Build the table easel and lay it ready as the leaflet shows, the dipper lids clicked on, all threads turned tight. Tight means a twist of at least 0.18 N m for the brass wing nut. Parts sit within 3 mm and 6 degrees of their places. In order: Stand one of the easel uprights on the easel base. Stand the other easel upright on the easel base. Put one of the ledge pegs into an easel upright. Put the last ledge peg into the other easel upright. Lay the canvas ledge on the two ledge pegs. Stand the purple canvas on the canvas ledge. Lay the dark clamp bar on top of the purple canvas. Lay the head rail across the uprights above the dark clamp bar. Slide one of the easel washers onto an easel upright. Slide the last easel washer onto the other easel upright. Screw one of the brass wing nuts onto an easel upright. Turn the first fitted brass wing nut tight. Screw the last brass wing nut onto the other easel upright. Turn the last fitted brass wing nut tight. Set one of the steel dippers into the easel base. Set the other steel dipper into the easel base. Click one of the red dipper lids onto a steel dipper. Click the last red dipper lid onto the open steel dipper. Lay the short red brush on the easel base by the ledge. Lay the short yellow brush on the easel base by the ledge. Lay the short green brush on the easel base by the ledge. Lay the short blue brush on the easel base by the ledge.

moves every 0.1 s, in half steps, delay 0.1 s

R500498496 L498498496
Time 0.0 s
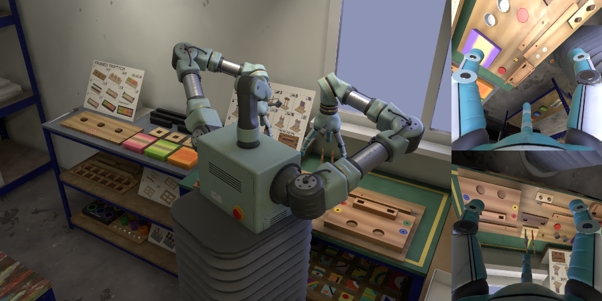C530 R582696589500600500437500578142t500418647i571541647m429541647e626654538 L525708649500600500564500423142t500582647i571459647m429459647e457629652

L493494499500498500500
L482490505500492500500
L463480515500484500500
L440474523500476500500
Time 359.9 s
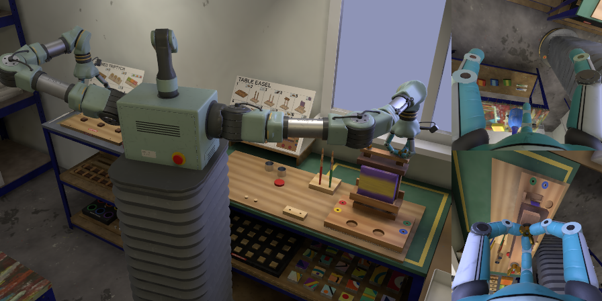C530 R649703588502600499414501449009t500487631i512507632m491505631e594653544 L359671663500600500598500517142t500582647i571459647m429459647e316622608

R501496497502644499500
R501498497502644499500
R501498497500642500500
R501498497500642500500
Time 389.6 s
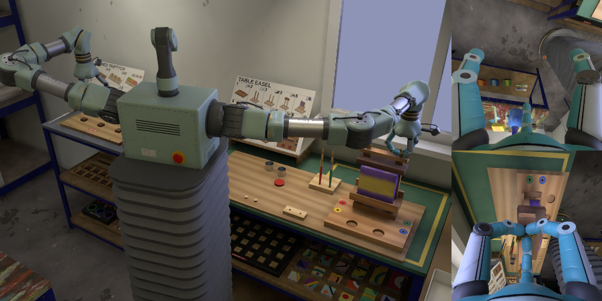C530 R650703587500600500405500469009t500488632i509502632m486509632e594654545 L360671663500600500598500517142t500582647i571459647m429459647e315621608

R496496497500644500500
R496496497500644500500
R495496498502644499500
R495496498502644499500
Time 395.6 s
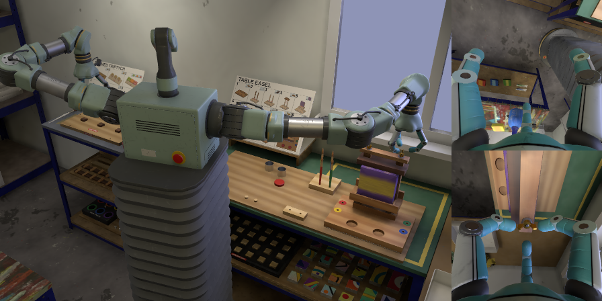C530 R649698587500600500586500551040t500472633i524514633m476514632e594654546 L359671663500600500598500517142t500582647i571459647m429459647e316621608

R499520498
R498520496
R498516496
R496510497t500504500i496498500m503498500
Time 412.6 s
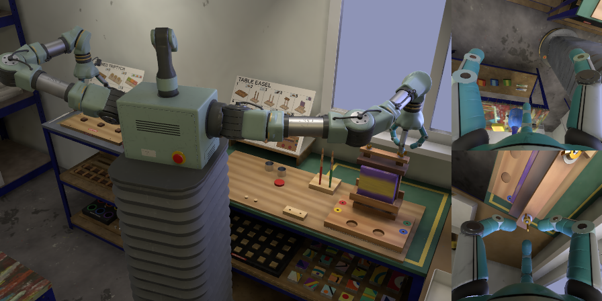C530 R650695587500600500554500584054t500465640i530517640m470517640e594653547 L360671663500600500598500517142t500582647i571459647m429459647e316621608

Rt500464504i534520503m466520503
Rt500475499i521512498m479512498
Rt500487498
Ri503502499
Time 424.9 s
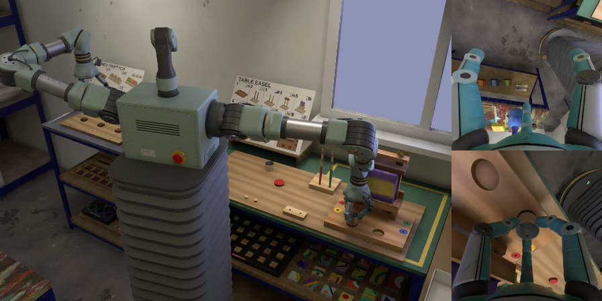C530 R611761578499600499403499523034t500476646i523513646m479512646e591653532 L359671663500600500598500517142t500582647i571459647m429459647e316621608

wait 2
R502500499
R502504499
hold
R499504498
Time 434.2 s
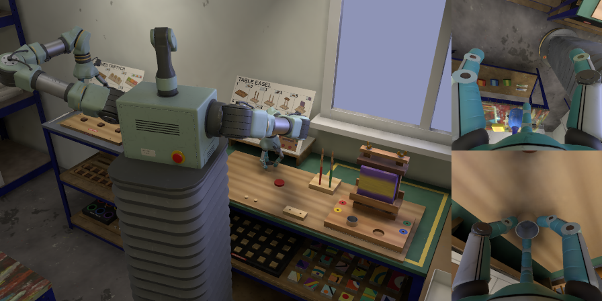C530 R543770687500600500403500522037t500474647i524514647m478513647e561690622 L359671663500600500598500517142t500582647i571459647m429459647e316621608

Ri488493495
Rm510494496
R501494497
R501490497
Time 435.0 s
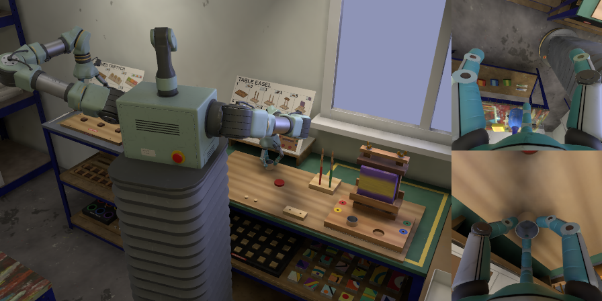C530 R543766687500600500403500522034t500475646i523513646m479512646e562688622 L359671663500600500598500517142t500582647i571459647m429459647e315621608

R503456496i488492494m512493495
R501466497i487492494
R501478497
R501488497t500511496m513493494
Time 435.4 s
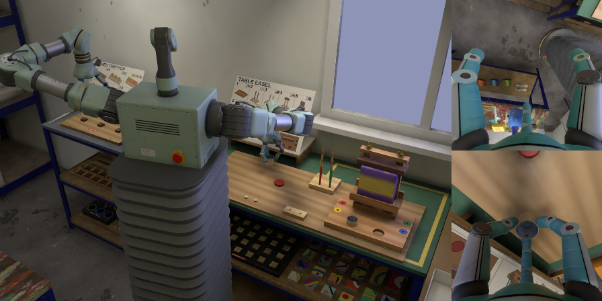C530 R543761687500600500403500522034t500475646i522513646m479512646e564684622 L359671663500600500598500517142t500582647i571459647m429459647e315621608

Ri487491494
Rm514492494
Ri486491494
Rt500512496
Rt500512495i485491493
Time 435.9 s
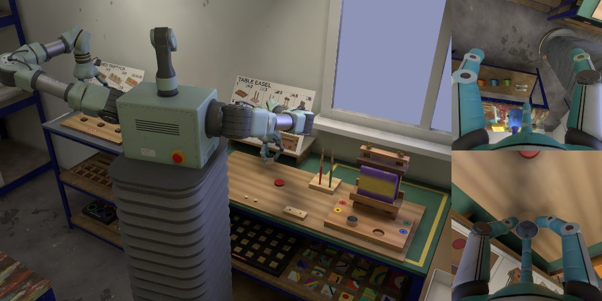C530 R543760687500600500403500522034t500475646i523513646m479512646e564684622 L359671663500600500598500517142t500582647i571459647m429459647e315621608

Rt500513495m514492493
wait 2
R503496485
R508496469
R518496443
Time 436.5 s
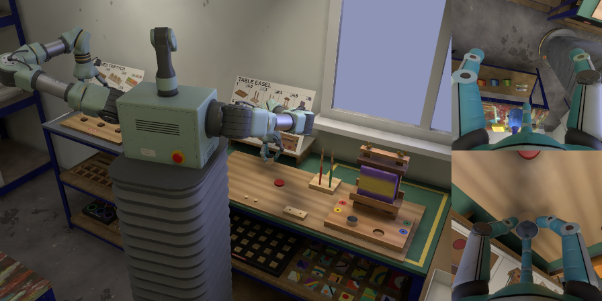C530 R543760685500600500402500522034t500475646i523513646m479512646e566684620 L359671663500600500598500517142t500582647i571459647m429459647e315621608

R526494421
R535490395
R543488376
R549484361
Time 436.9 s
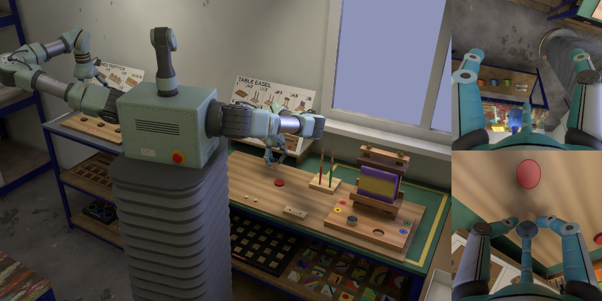C530 R548759671500600500403500522034t500475646i523513646m479512646e576683608 L359671663500600500598500517142t500582647i571459647m429459647e315621608

R555482356
R560478357498500501500
R565478357
R568478360
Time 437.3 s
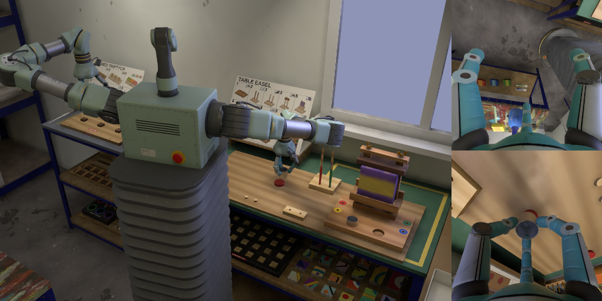C530 R557756647500600500403500522034t500475646i523513646m479512646e587679586 L359671663500600500598500517142t500582647i571459647m429459647e316621608

R571478361
R575476363
R577474364
R581474367
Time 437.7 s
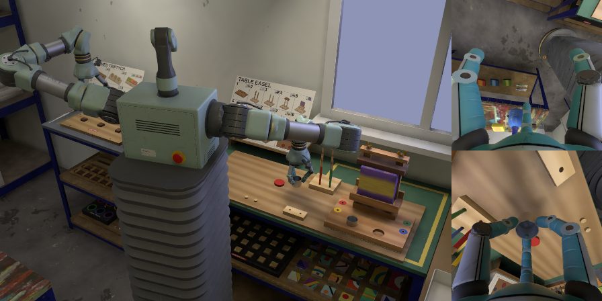C530 R569753625500600500403500522034t500475646i523513646m479512646e593671563 L359671663500600500598500517142t500582647i571459647m429459647e316621608

R583476370i485490493m514491494
R587478373497500499500
R589480374
R595482375
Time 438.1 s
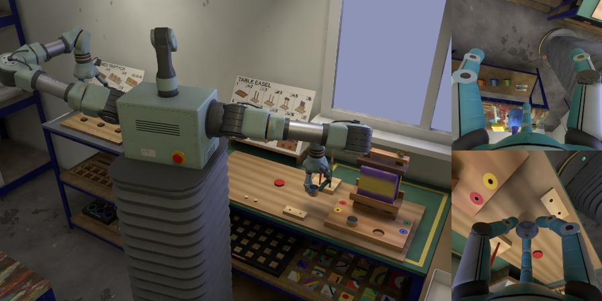C530 R583750604500600499403500522034t500475646i523513646m479512646e593659542 L359671663500600500598500517142t500582647i571459647m429459647e316621608

R598486378
R603490382e478446419
R606496388e476458433
R611506394
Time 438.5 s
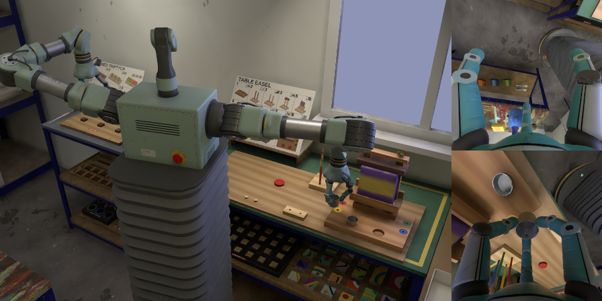C530 R599748584500600499403500522034t500475646i523513646m479512646e589649528 L359671663500600500598500517142t500582647i571459647m429459647e316622608

R613516402
R617530413497500499500
R616540428
R604548445
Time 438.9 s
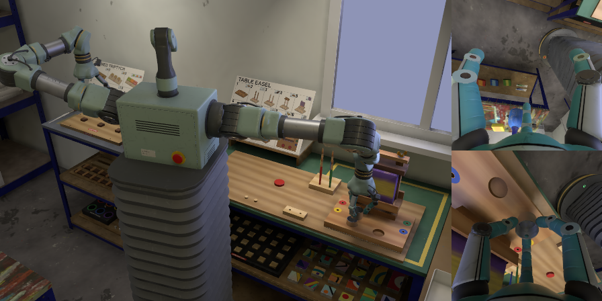C530 R618753570500600498403500522034t500475646i523513646m479512646e588648526 L359671662500600500598500517142t500582647i571459647m429459647e316622608

R590550461
R567542476
R547532486
R526518493
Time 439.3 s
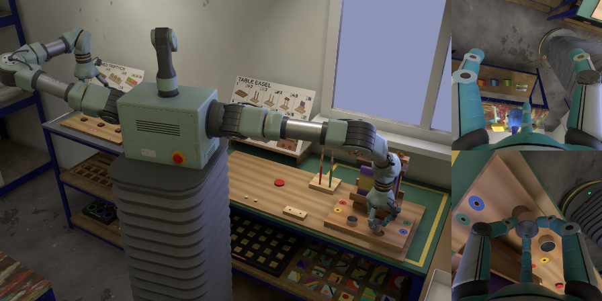C530 R631760565500600498403500522034t500475646i523513646m479512646e591654532 L360671663500600500598500517142t500582647i571459647m429459647e316622608

hold
hold
hold
hold
hold
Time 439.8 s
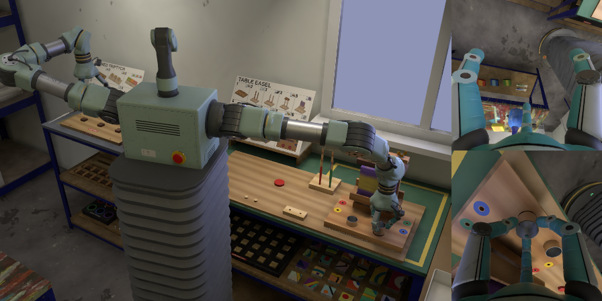C530 R632762564500600498403501522034t500475646i523513646m479512646e591655534 L359671663500600500598500517142t500582647i571459647m429459647e316622608

hold
hold
hold
R496496497
R495496498
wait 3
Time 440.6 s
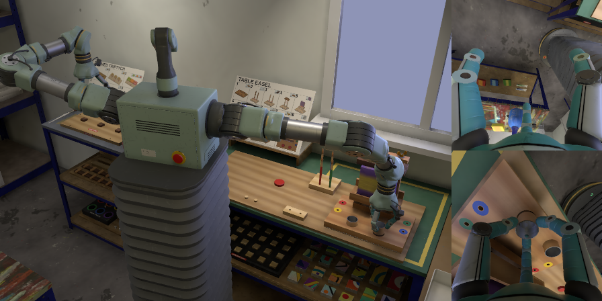C530 R632761564500600498403501522034t500475646i523513646m479512646e591655533 L360671663500600500598500517142t500582647i571459647m429459647e316622608

hold
R499500498
R500502500i485489493
R499504498
R499506498
R499506498
R499508498
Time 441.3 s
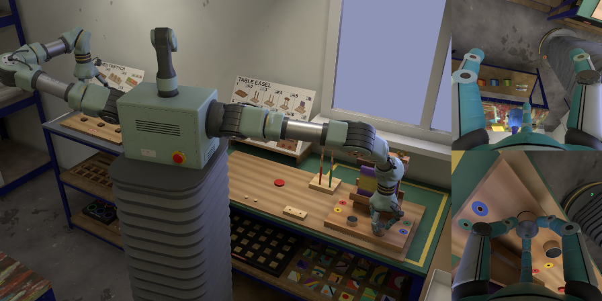C530 R632763564500600498403501522034t500475646i523513646m479512646e591656534 L360671663500600500598500517142t500582647i571459647m429459647e316622608

R498510501
R497510499
R497510499
R499508498
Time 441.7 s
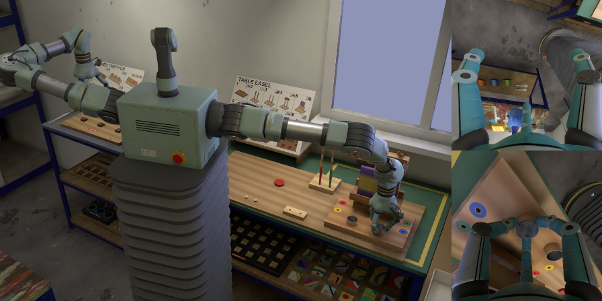C530 R632765564500600498403501522034t500475646i523513646m479512646e591657535 L360671663500600500598500517142t500582647i571459647m429459647e316622608

hold
hold
hold
hold
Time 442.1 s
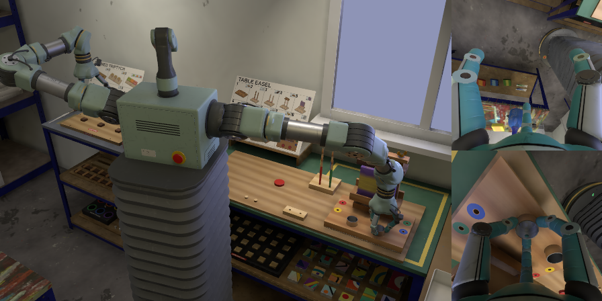C530 R632766564500600498403501522034t500475646i523513646m479512646e591657536 L359671663500600500598500517142t500582647i571459647m429459647e316622608

Rt500510496i488492495m510494496
Rt500503499i496497499m504498499
Rt500499500i501500500m499500500
Rt500498500i502501500m498501500
Rt500497500i502501500m497501500
Rt500496500i503502500m497502500
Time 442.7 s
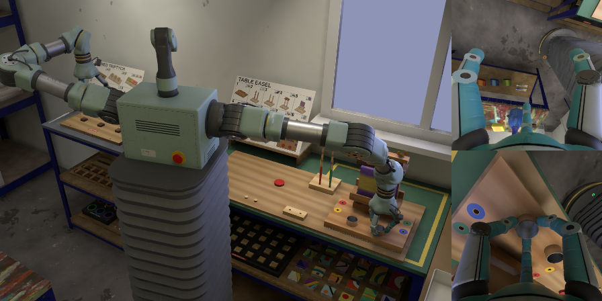C530 R632766564500600498403501522038t500473646i525514647m477513646e591657536 L359671663500600500598500517142t500582647i571459647m429459647e316622608

Rt500497500
Ri501501500m497502500
Rt500499500
hold
Rm499501500
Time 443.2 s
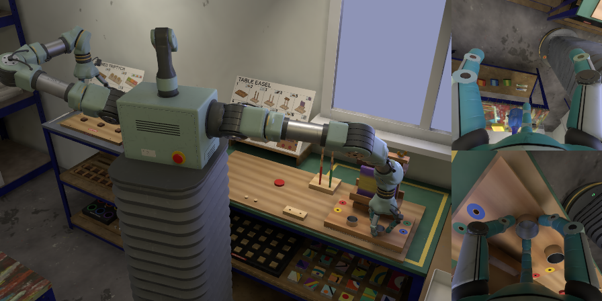C530 R632766564500600498403501522046t500469647i527515647m473516647e591657536 L359671663500600500598500517142t500582647i571459647m429459647e316622608

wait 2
R499490498
R497482499
R495472498
R489464501t500496500i504502500m496502500
R473456505502498499500t500495500
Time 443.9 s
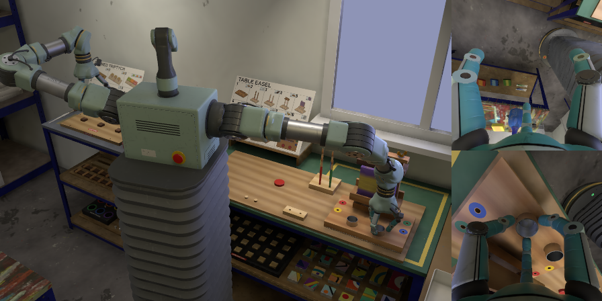C530 R632763564500600498403501522047t500469647i527516647m473516647e591655534 L360671663500600500598500517142t500582647i571459647m429459647e316622608

R455450513502494499500
R427452525500492500500
R405456539500490500500i501501500
R386462554501488502500
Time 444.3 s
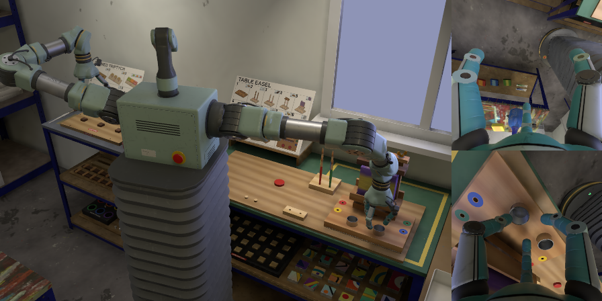C530 R624756567501600498402501519055t500464647i531517647m469518647e589649528 L360671662500600500598500517142t500582647i571459647m429459647e316621608

R374468566501488502500
R371474577501488502500
R372482588501488502500
R376488595503488501500
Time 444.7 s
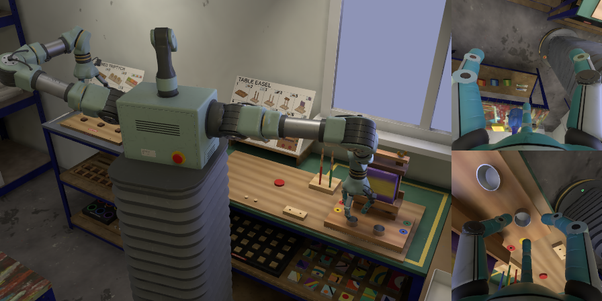C530 R604751578501600498401501513056t500464647i531518647m469518647e589648528 L359671663500600500598500517142t500582647i571459647m429459647e316621608

R381494601503488501500
R387500607502488499500
R390506613500490500500
R394510617500490500500e518576611
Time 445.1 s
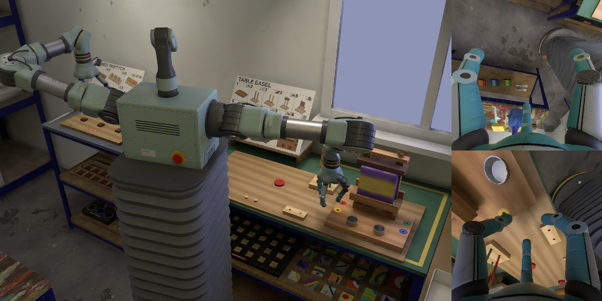C530 R585751595501600499400501506056t500464647i531518647m469518647e592657538 L359671663500600500598500517142t500582647i571459647m429459647e316622608

R398514619501490502500
R406518622503488501500
R410524625503488501500
R416528628502488499500
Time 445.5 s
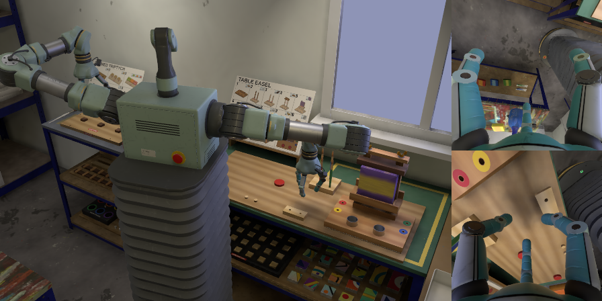C530 R569754616500600499400500500056t500464647i531518647m469518647e594669559 L359671663500600500598500517142t500582647i571459647m429459647e316622608

R422534631500488500500
R432538633500488500500
R442542630501488502500e454552635
R453540617503490501500e452542618
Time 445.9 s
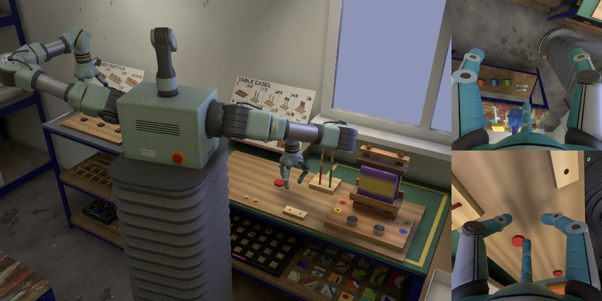C530 R557760637500600499400500493056t500464647i531518647m469518647e588680582 L359671663500600500598500517142t500582647i571459647m429459647e316622608

R464536603503492501500e453534599
R475528577502494499500e461526572
R485522553502494499500e471518552
R493512529
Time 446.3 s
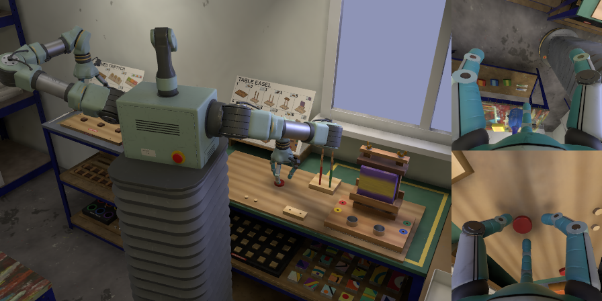C530 R552766654500600499401500489056t500464647i531518647m469518647e582685596 L359671663500600500598500517142t500582647i571459647m429459647e315622608

hold
hold
R500498500
hold
hold
